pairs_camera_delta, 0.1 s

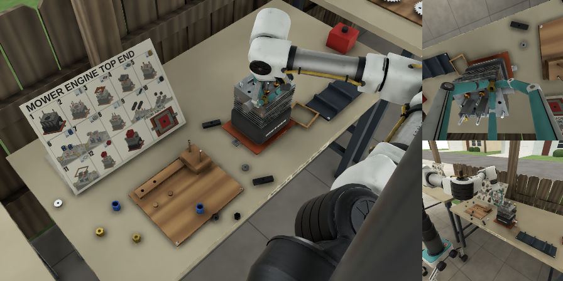R 150 -120 1141, 7 41 91, -100 0 8, 14, tips 0 -14 198, 10 6 198, -12 6 199. Base. Camera 1024, 0 -62 -79

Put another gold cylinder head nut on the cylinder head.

position x=+1 y=+0 z=+1 rotation rx=+3.0 ry=+15.9 rz=+34.6 grip=-14 thumb thumb_x=+0 thumb_y=+8 thumb_z=-2 index index_x=-12 index_y=-6 index_z=-4 middle middle_x=+13 middle_y=-10 middle_z=-6 | base forward=+0 left=+0 turn_left=+0.0
